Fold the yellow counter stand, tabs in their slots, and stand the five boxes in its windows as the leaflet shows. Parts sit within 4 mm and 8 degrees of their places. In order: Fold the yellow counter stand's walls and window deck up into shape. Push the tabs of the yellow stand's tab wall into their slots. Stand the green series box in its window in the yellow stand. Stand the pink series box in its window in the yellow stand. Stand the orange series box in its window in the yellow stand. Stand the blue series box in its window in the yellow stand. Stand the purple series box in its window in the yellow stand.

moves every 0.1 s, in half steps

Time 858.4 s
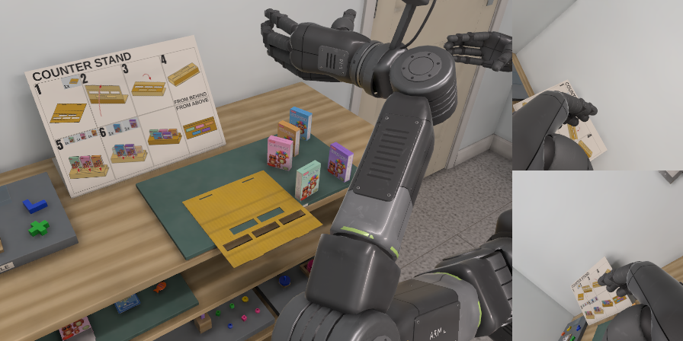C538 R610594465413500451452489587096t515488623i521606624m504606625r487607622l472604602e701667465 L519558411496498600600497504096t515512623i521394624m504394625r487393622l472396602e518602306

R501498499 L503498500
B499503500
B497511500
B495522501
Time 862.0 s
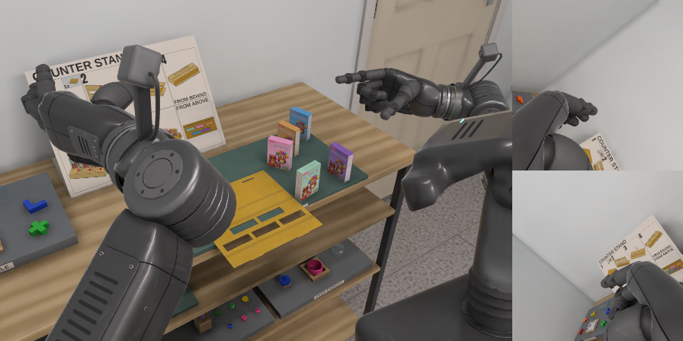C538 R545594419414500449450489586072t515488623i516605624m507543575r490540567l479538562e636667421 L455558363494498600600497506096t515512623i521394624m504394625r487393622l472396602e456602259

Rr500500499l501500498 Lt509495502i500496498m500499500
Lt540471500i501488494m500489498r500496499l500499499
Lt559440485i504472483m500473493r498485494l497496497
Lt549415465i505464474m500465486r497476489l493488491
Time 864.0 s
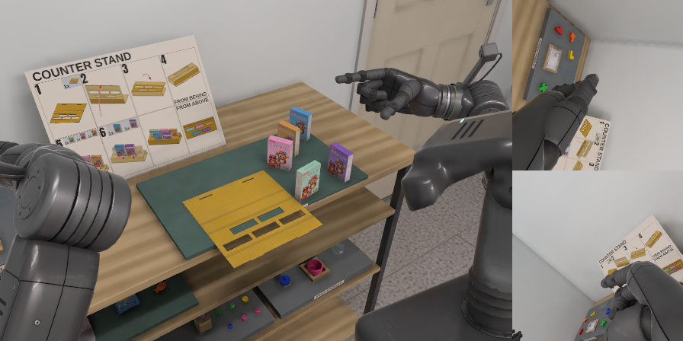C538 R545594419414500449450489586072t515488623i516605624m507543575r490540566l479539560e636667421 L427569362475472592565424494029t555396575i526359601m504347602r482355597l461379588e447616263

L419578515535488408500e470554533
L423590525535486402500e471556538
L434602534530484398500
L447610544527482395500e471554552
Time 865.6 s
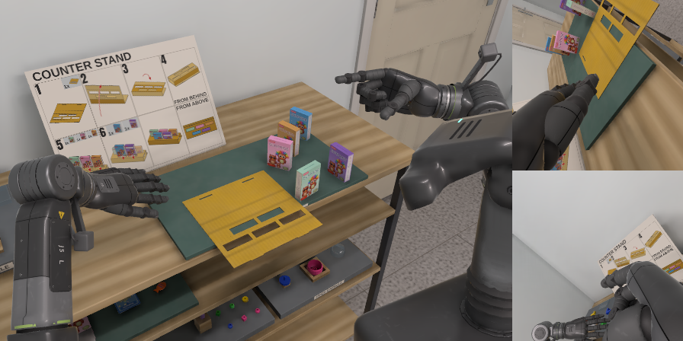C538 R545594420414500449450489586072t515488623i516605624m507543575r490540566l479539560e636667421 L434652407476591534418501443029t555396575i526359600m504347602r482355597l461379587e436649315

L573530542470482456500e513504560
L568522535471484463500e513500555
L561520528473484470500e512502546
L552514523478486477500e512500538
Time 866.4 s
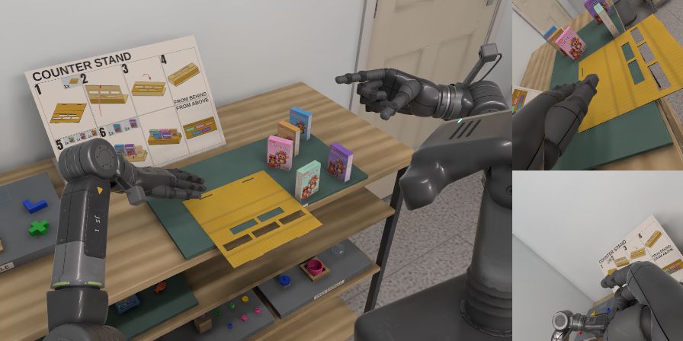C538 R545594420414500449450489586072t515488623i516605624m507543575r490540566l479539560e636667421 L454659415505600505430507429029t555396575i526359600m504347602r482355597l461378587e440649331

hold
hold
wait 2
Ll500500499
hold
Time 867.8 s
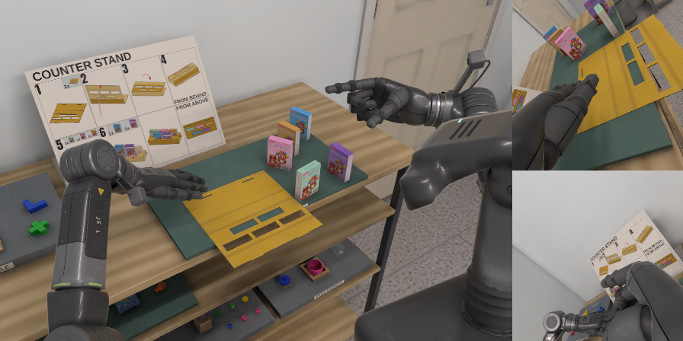C538 R538599418411503455455496589072t515488623i516605624m506543575r490540566l479539560e635666422 L454660415505600505430507429029t555396575i526359600m504347602r482355597l461380589e440650331

R419558464483526480500 L501510499
R417558454483528480500e416490513 L501508499
R420556449483530480500e397486509 L501506499
R424554441483530480500 L501504499
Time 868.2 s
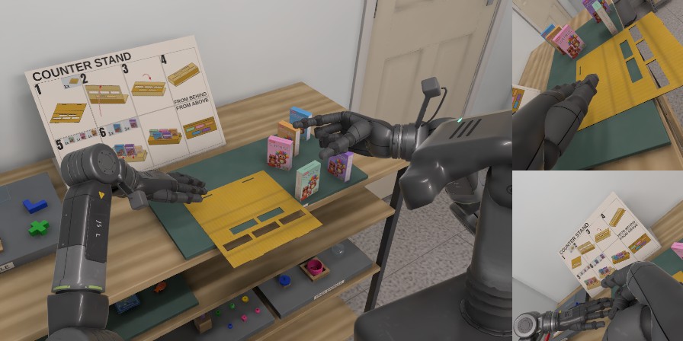C538 R521612410405511472474512596072t515488623i516606624m506543575r490540566l479539560e619665424 L454662415505600505430507429029t555396575i526359600m504347602r482355597l461380589e440650330

R427552434483528480500 L503506500
R435550425483528480500e394440504 L503506500
R445554421482528478500e407412505 L504508498
R458560421483528480500e416400500 L503508497
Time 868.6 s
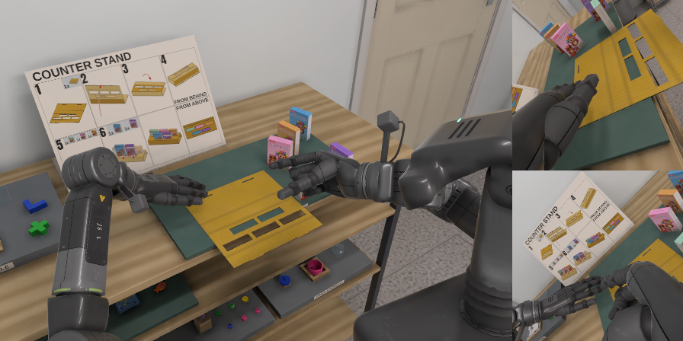C538 R508623396403522489495526597072t515488623i516606624m506543575r490540566l479539560e598654425 L454664415505600505430507429029t555396575i526359600m504347602r482355597l461380589e440651330

R468570422483528480500e417408487 L503512497
R477582430483526480500e425422481 L503512500
R486590438485522481500e435436473 L503510500
R492596449487520485500e448452477 L503510500
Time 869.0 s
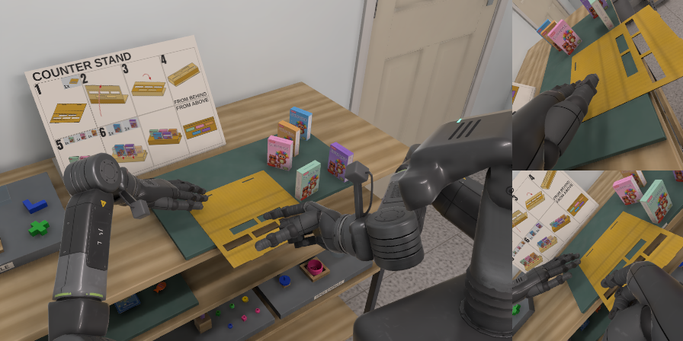C538 R503641383406534502515535593072t515488623i516606624m506543575r490540566l479539560e583638421 L454667415505600505430507429029t555396575i526359600m504347602r482355597l461380588e440652329

R496594456489516488500e455458475 L503508500
R500582467491514489500e464462478 L503508500
R502562477494510492500e474466484 L503506497
R504534487e485476489
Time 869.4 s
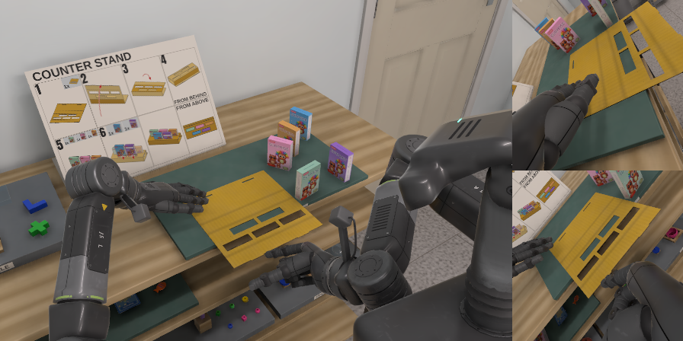C538 R503656377409540509525538589072t515488623i516606624m506543575r490540566l479539560e575630417 L454669415505600505430507429029t555396575i526359600m504347602r482355597l461379588e440653328

R503512494497500497500
hold
L503496500
hold
hold
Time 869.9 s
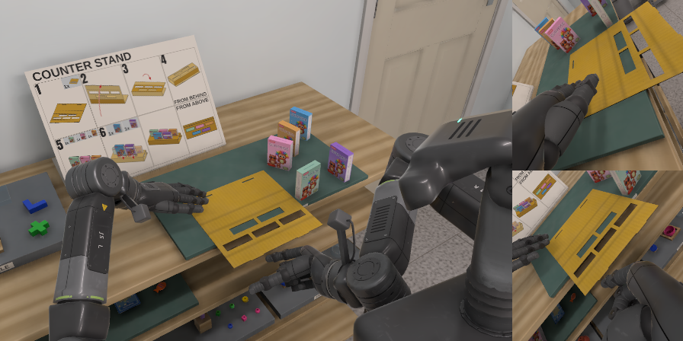C538 R503657377409541508525539589072t515488623i516606624m506543575r490540566l479539560e574628416 L454669415505600505430507429029t555396575i526359600m504347602r482355597l461379588e440653328

R504496498
hold
R504496498
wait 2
R498512509e504492501 L503514503
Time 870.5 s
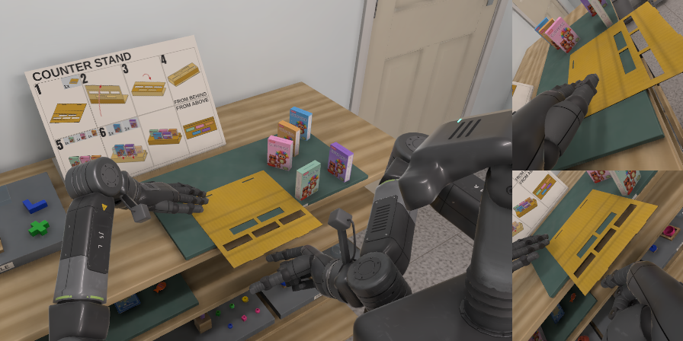C538 R503657377409541508525539589072t515488623i516606624m506543575r490540566l479539560e574628416 L454669415505600505430507429029t555396575i526359600m504347602r482355597l461379588e440653328

R492526517e510496507 L502528507
R488534525500502500500 L500540508
R488534525 L499536507
R490532520 L499534501499500501500
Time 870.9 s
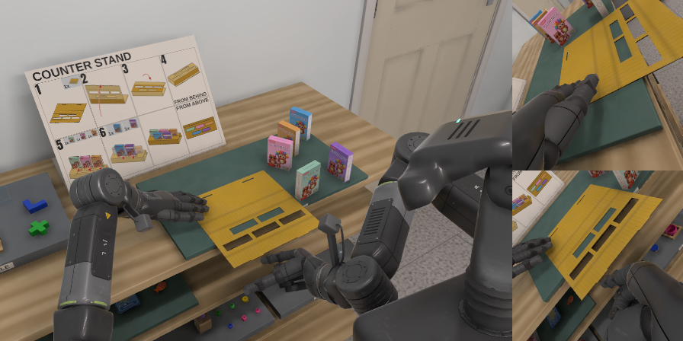C538 R500664382409541509526539588072t515488623i516606624m506543575r490540566l479539560e576629418 L454677417505600505430507429029t555396575i526359600m504347602r482355597l461379588e441656328

R491526519 L498528496
R492522517 L498526493
R492516517 L495524490
R491510516 L495522493i501499498
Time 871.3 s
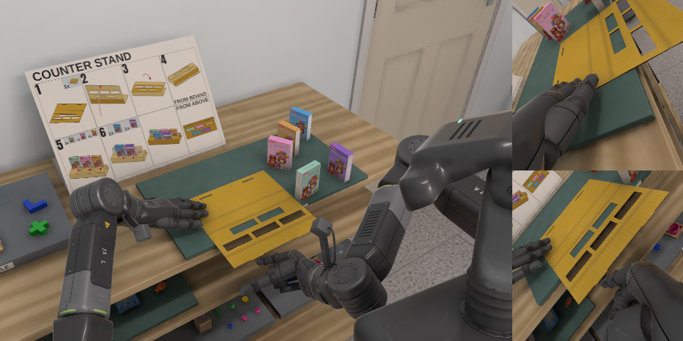C538 R498669385409541509526539588072t515488623i516606624m506543575r490540566l479539560e578631419 L453681416506600506430509429033t555396575i526355596m504343597r482354596l461379588e440658326

R491502516 Lm500503504r500501502
R491496516 Li501503503m500505507r500501502
R490488517 Lm501506508
R490476520e509472502 Li502501500m501506507r501502503l500501500
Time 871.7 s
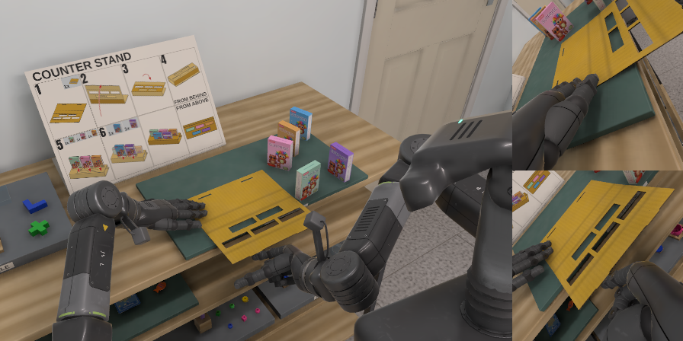C538 R496668388409541509526539588071t515488623i515605624m506543575r490540566l479539560e579631419 L452681416507600507431510429033t555396575i526356596m504343597r482354596l461379588e440659326

R491464516i501502500e508462500 Li502504503r501503503
R495448512503498500500 Li502502500m501506508r501502503
R496436510503494497500 Li502504502m502507509l499496495
R494428519507486493500 Li502502500m502508510r501503503
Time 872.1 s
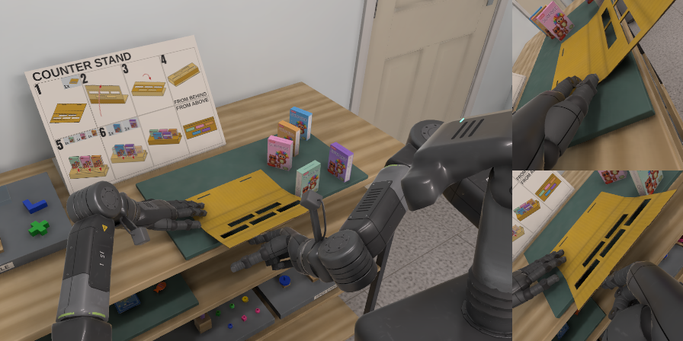C538 R495658391410542508525537589071t515488623i515605624m506543575r490540566l479539560e582624420 L452681416507599508431510428032t555396575i527356595m503343597r482353596l461381590e441658325

R490420529509478487500i501503499 Li502501499m502508509r502504505l499496495
R483424539512472484500 Li501501499m502508509r502504504
R481430548512470484500 Li501501500m502508509
R476440556513470485500 Li500501502m503510511
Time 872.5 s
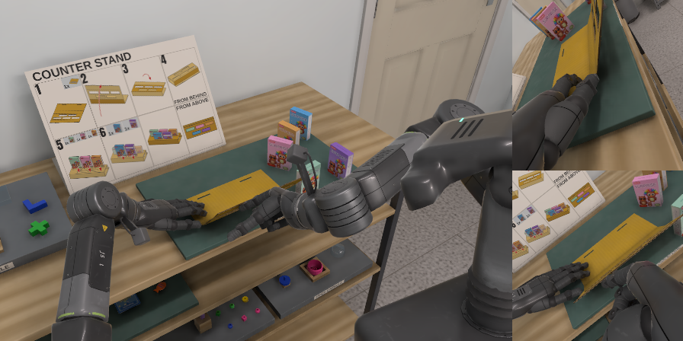C538 R491644399415552495511528595072t515488623i515606624m506543575r490540566l479539560e591614422 L452681416506599508431510428032t555396575i528357594m503343598r482354596l461380588e441659325

R472450564516470485500 Li499500502m503511512r502503503
R469464569516470485500 Li499500502m503512513
R468474574515470487500i502501500 Li499500502m503513513r502503503
R467486575515470487500 Li499501502m503513514
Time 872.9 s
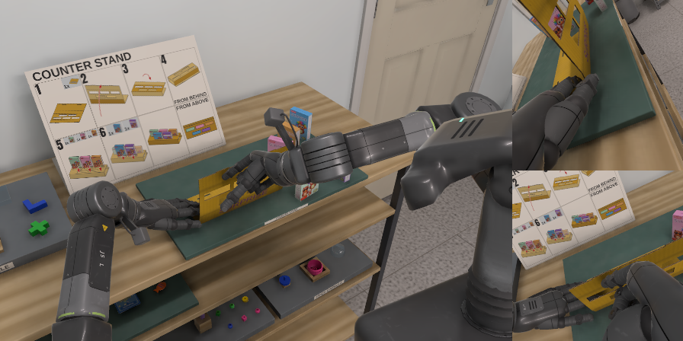C538 R485638413423561483493518598072t515488623i516606624m506543575r490540566l479539560e597611423 L452681416507599508431510428032t555396575i527356596m504344599r482355597l461380588e441658325

R467498575515470487500 Lm503514514r502503504
R470512572516468485500 Li499501502r502504504
R474522568518466486500i500502499 Li499501503m503515514r502503504
R478530563518466489500 Li499501502m504515514r502503503
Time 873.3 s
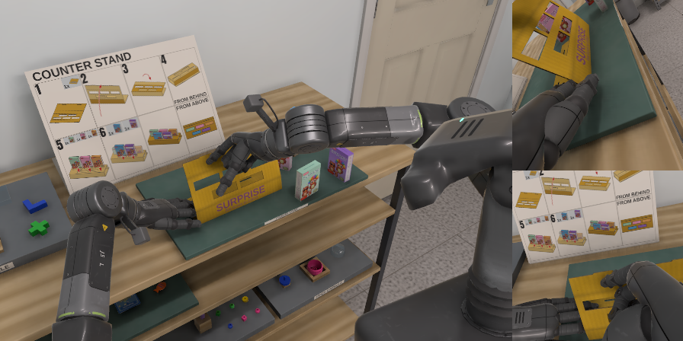C538 R479641427434571474473510596072t515488623i516605624m506543575r490540566l479539560e596614423 L452681417507599508431511428031t555396575i526356597m504345600r483356598l461380588e441658325

R482536559518468489500 Lm504515514
R486546552516468488500i499503499 Lr501502502
R488552546516468488500 Li501500500m503515514
R490556537514472491500i499505498 Li501500499
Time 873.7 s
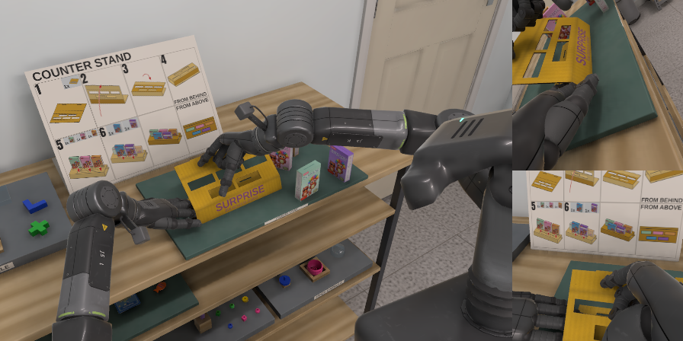C538 R476651437446579469453502588071t515488623i516605624m506543575r490540566l479539560e593620424 L452680417507599508431511428030t555396575i525357598m505346600r483356598l461380588e441658325

R493556531514480494500i499503498 Li502500499m502515515
R495554517520490496500i499503499 Li502500499
R497548506525496496500t500502501i499500500 Li502500499r500501502
R499536499519500488500t500505501i499496501m500500499 Li501500498m502517516
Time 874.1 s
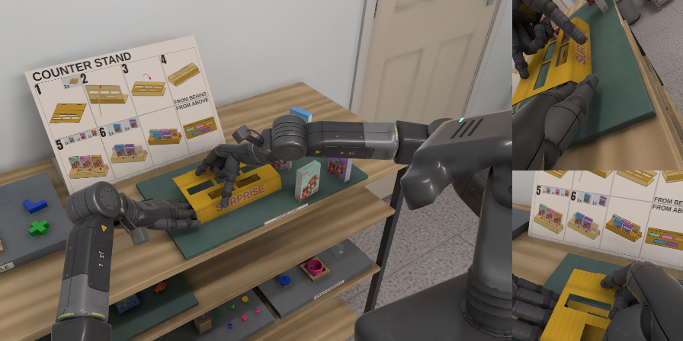C538 R475661440451584477446492584071t515488623i516605624m506543575r490540566l479539560e591625424 L452681416508599508431511428031t555396575i526357597m505345600r483355597l461379588e441659325

R499528499509502481500t500510503i499489503m500500497r500500498l500500498 Li501500499m502516516
R497522497502502477500t500519504i499479504r500500497l500500497 Li501500499m502518517r499503503
R498520496499500475500t500521504i499476504m500500497r500500497l501500497 Li502500499
R500516494497500476500t501521502i500475502m500500497r500500497l501501497 Li501501498
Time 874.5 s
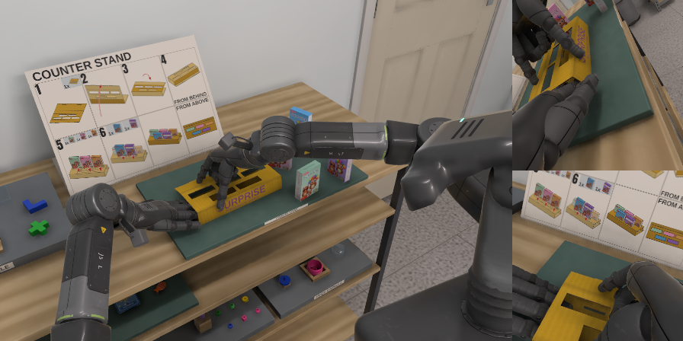C538 R474664441463591480446497584054t515501626i516598626m507543571r490540563l479539557e586624422 L452681416508599509431512429032t555396575i527356596m505344599r483355597l461379588e440659325

R502518491498500479500t501522501i500472502m500500497r500500497 Li501504502r499502502
R504516490498500482500t501523501i500471502m500500497l500500498 Li501502500m501520518r499503503
R504514490496500486500t501523500i500472501m500500497r500500497l500500498 Li501501498
R504514490i500473500m500500497l500500498 Lm501522520
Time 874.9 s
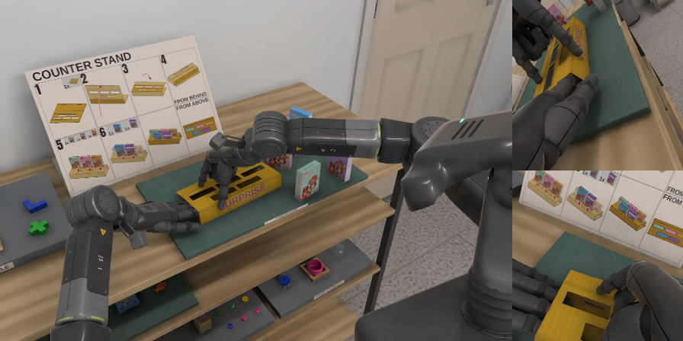C538 R475665440471594480446502584048t514506627i517593627m507544567r490540560l479540554e582622419 L452682416508599509431512429033t555396575i528355593m505342596r483352594l461379588e441659324

R505516488m500500497r500501497l500501498 Li500501500m501523521r498505506
Ri500474500m500500497l500501498 L506502500m501524522r498506507
R504518490i500474500r500501498l500501498 Li500502502m501525523
R504520490t502519499m500501498r500501499 Li500503503r498508508
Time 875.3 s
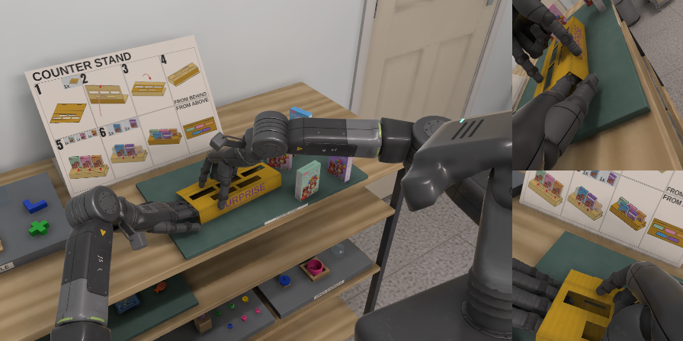C538 R475664440471594480446501584046t514507627i517592627m507544564r490541557l478541552e582621420 L452682416508599509431512429034t555396575i527354592m504342596r482352594l461379588e441659324

Li500503504m501525523r499508509
Lm501526523
Rt502519499i500473499r499501499l500501499 Li500503504
Li500503505m502526523r499508509
Li500504505r499509510
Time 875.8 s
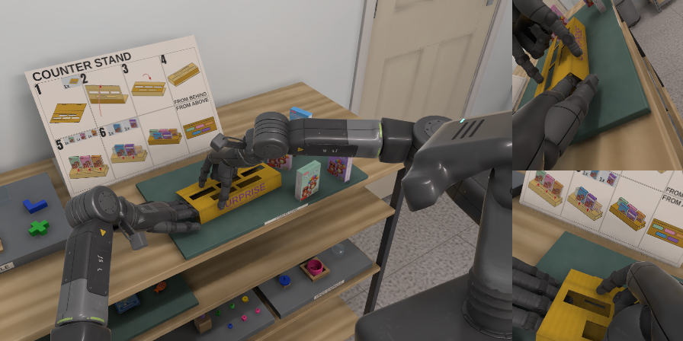C538 R475665439471594481446501584046t514508627i517593627m507545563r490542556l478542551e582621420 L452682416508599510431513429033t555396575i527354593m504343597r482354595l461379588e441659324

Ll500501500
Li501504505r499509510
Li501503504
R501516496496498496500 Li501503505r499509509l499496495
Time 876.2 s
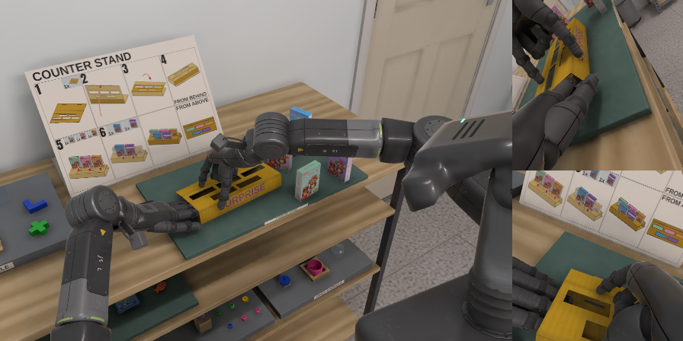C538 R475664439471594481446501584046t514508626i517593627m507545563r490542556l478542551e582621420 L452682416508599510431513429033t555396575i527355594m504343598r482354597l461382591e441659324

R497506500501490499500 Li500505506
R496502502504488501500 Li500506507m502524521r499509509
R497502500507492504500t501521499i500473499r500501500 Lm502524520
R500506500506498505500t501517499i500482499 Lm502523519
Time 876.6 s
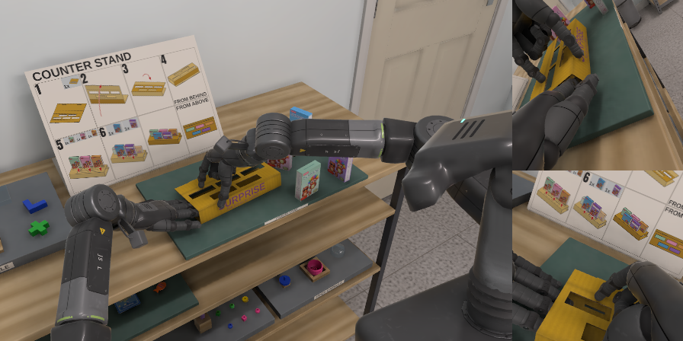C538 R475664440469594485441494581044t515505626i516584627m507545563r490543556l478542551e583622420 L452681416509599510431513429031t555396575i527356596m504345600r482356598l461379588e441659325

R501506501502500504500t501513500i500490500
R500508503497500503500t501507500i500495500 Li500505506m502522518r498508507
R500508503494500503500t500502500i500501500r500499500 Li499505506
R499508504493500502500t500502500 Li499505505m502521518
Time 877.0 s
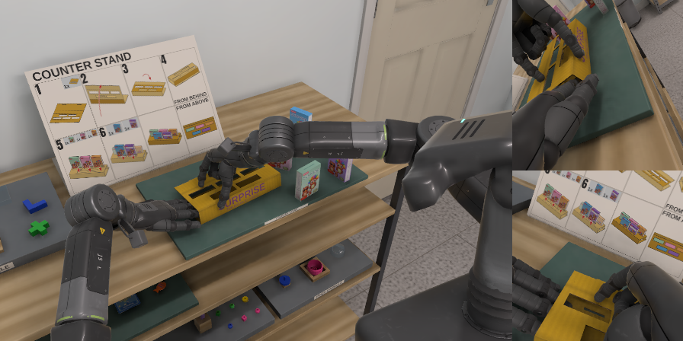C538 R474664440465592485442491581046t515502625i516581627m507545563r490542556l478542551e585622421 L452681416509599509431513429031t555396575i527356597m504345600r482356598l461379588e441659325

R499510504494500497500t500502501i500504500 Li499504505
R496512504493500496500t500504501i500503500 Li499504504r499507507
R497514503493500493500t500504501i500505500
R497516503488500492500t500503501i500510501 Li499505505
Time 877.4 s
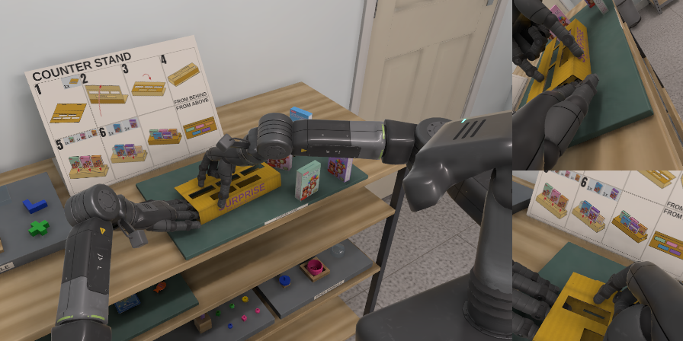C538 R474663441466592482441494581048t514499626i516579627m507545563r490542556l478542551e584623421 L452681416509599509431513429031t555396575i527357597m504345600r482356598l461379588e441659325

R499520501485500489500t500503501i500514500 Lm502520517
R499526501484500485500t501518500i500501499 Li499504504m503520517
R499530501485500484500t501515500i500508498
R499532499486500482500t501500500i498518498m500499511r500498509l501497508 Li499504503r500508509
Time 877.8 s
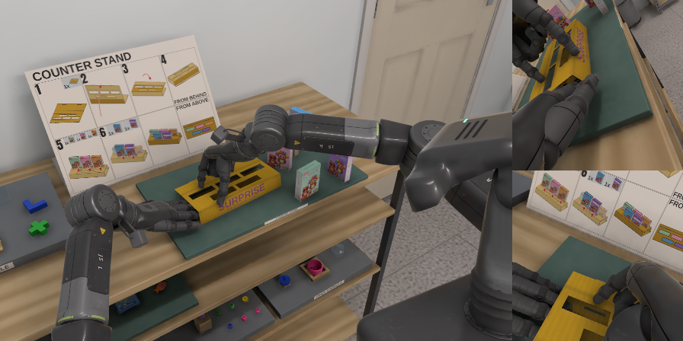C538 R474663441472593476442503581044t515502626i517579628m507544563r490542556l478542551e580623419 L453681416509599509431513428031t555396575i526357597m503345600r482355597l461379588e441659325

R500536497486500482500t501504501i499509500m500499508r500499507l501497506 Li500504503m503519516
R500534497489500485500t501501501i499508500m500500502r500500502l501499502 Li500503502r500508509
Rt500499500i499511498m500500497 Li500503502m504519517
Rt500503501i498508499 Li500503502m504519516r500508508
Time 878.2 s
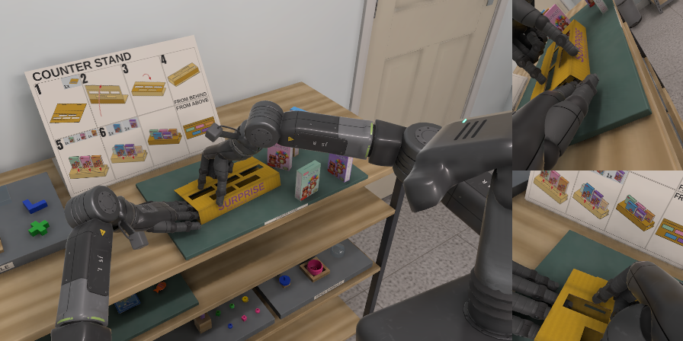C538 R474664442476593473442508581045t515502626i517579629m507544568r490541560l479540554e577623417 L452682416509599509431513428032t555396575i526356596m504344599r481354597l460379588e441659324

R503532494494498492500t500507501i498504499m500500497r500501497l500501498 Li501502500r501509509
Rt500509501i498503499m500500497l500501498 Lm504518516l500501500
Rt500513501i499498500m500500497r500501497l500501498 Li501501499
R503528494495500493500t500515501i499496500m500500498 Li501501499r501510511
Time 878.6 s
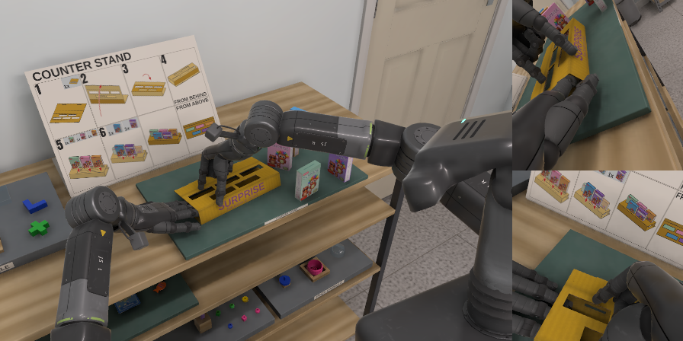C538 R474664442476593473441509581043t516503627i517579629m507543565r490542557l478541552e577624417 L452682416508599509431512428033t555396575i527355593m504342597r482353595l461382591e441659324

R505520491504500501500t500508501i499503500m500500501r500500501l501499501 Li500502501r500511512l499496495
R508510488513498506500t499497499i498514498m500500506r500500504l501498503 Lr500512512
R507508490516498509500t499489497i498522496m500500509r500497506l501498506 Li500503502r500511512
R503506494512498508500t499486497i498522495m500500508r500499507l500499505 Li500503503m503520518r500512512
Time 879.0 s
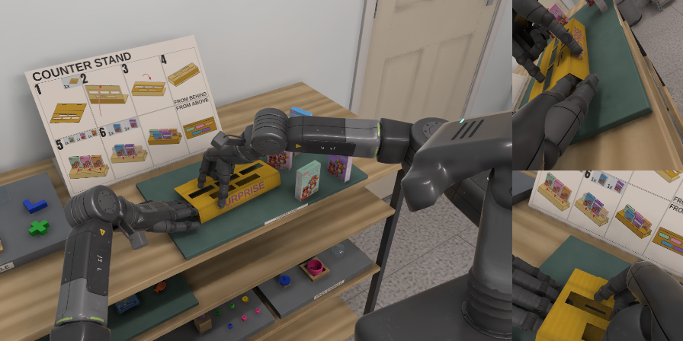C538 R474664440471594481440498580050t515498625i516584629m507543571r490540562l479539556e581622419 L452681416508599510431513428032t555396575i527356594m504343597r483354596l461380588e440659324

R500506500507500507500t500489498i499525494r500499505 Lm503520518
R500506503505500507500t500496499i499526493r500500502l500500502 Li500502504
R502508504500500506500i499525492r500500501l500500502 Li500502504m505520518r500511510
R500510506i499526491r500500501
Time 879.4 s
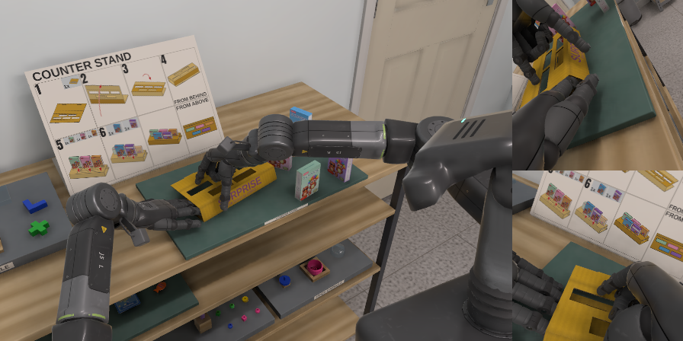C538 R474663440466593484440492579062t515491624i516593627m507543574r490540565l479539559e584622421 L453681417508599509432512428031t555396575i527356596m502345599r482356598l461379588e441659325

R499508507496502502500i498525490 Li500503504m506520518r501510510
Ri498526490 Lm507520518
R500508508497502497500i498526489 Li501503504m508521518
R500508508496502496500i497525489
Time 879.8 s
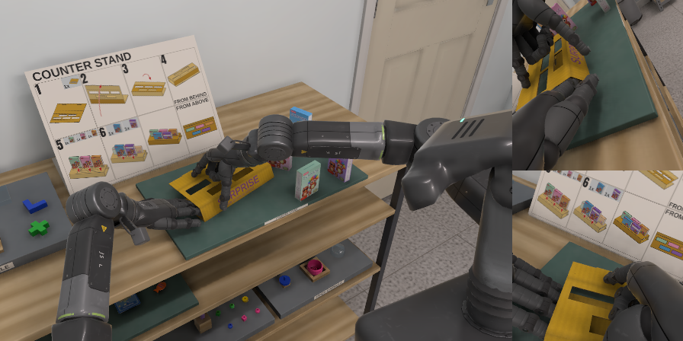C538 R473665442466592483440493580073t515491624i515615619m507543574r490540566l478539560e584623421 L452681417508599509432512428030t555396575i526358598m503346601r481357599l460379588e441659325

R500506500494500495500i498509495 Lr502508508
R501506499490502493500i498502498 Li501501501m507520516r502508507
R503508500488502492500i499497502 Lm508519516
R503510500485502489500i499492504 Lr503507506
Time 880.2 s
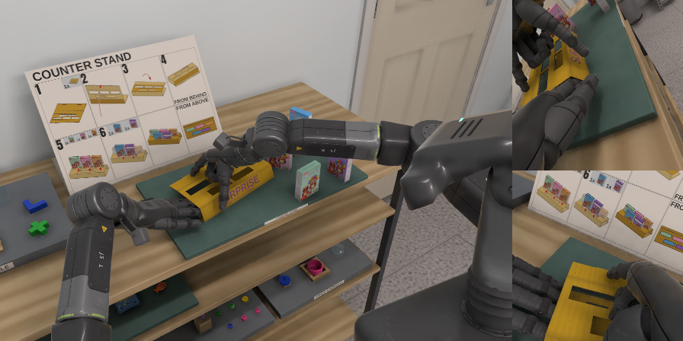C538 R473665442469593478440499580075t515491624i515620617m507543574r490540566l478539560e582624420 L452681417507599509432512428030t555396575i527357598m503346601r481357600l460379588e440659325

R501512501487500485500i499489505 Lm508520516
R501514499488500484500i498486506 Li501501501
R500514497488500484500i499486506 Li500501501
R501516496488500486500i499484506 Li500501501
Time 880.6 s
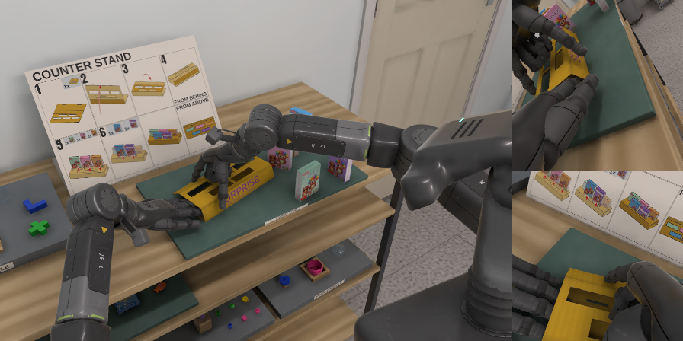C538 R473667442477593472441509580071t515491624i515612621m507543574r490540566l478539560e577625417 L452681417507599510432512428030t555396575i527357597m504346601r482357599l460379588e440659324

R503512494491500489500i499483506 Lr502507507
Ri499484505 Lm507521517
Ri499485504 Lr502506507
Ri500485504 Lm507521517r502506506
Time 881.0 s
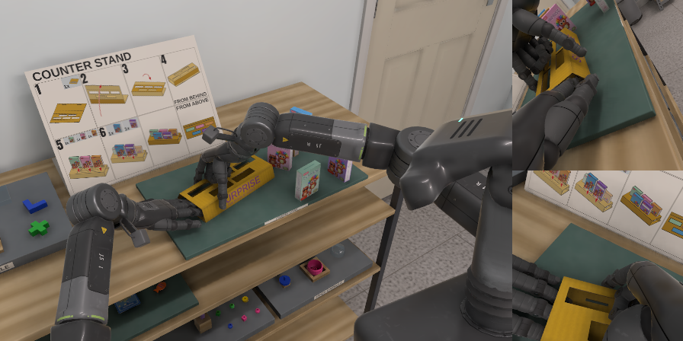C538 R473667442479593470441512580067t515491624i514603624m507543574r490540566l478539560e575625416 L452681417507599510431512428030t555396575i527357597m506346601r484357600l460379588e440659324

Lr501505505
Ri501490502 Li499500500l500501500
R503504494i501493501 Li499499499m503520516r498503503
Rm499500500
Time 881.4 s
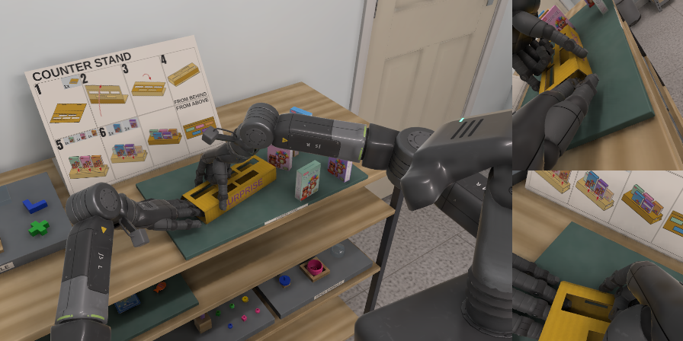C538 R473668442480593470441513580064t515491624i515597626m507543574r490540566l478539560e574625416 L453680416508599510431512429030t555396575i527357597m508347602r485358600l461382591e440659325

R504502496497494500500t500502501i500493502 Lm502519516r497502503l499496495
R506498497500486503500i500492502m499501501 Lm501519516r496502502
R507496495504480504500t500505501i500495501 Lr496501501
R507496493507480507500t500510502i501492501m501500499r500500499l501500499 Lm501519516r496503502
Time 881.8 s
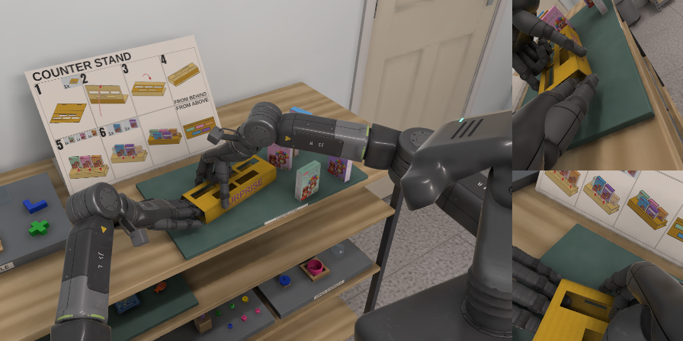C538 R474667442481594471434510574063t516493625i514598626m506544575r490540566l478539560e576626417 L453680416508599510431512429030t555396575i526357597m507347602r483357600l460380588e440659325

R508496488509484508500i501493501m501500497r500500498l501500498 Lm501519516r496501501
R508496488506492508500t498506501i501491501r500500497 Lm500519516r497500500
R508498488503496506500t497504501m500500497l500500498
Ri502489502r500501498 Lm500519516r499499499
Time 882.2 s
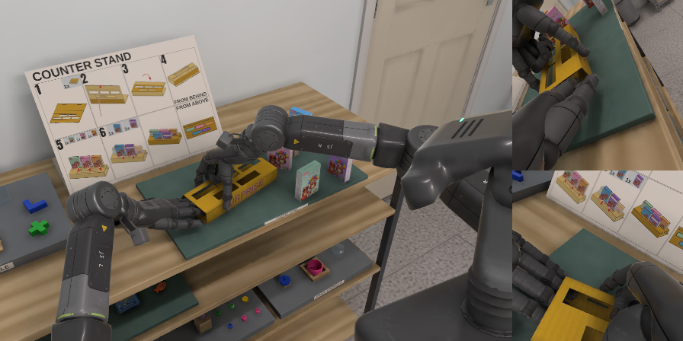C538 R475667441478594474430503571061t516495625i514598625m506544571r490540563l479539557e580626419 L453680416507599509430512429029t555396575i526357597m506348603r480357600l460379588e440659325

R505500494t497506501i502488502m500500498l500501498 Lm499519516r500499499
Lm499518516r501499498
R503502497499500499500 Lr502499498
Lm499518516
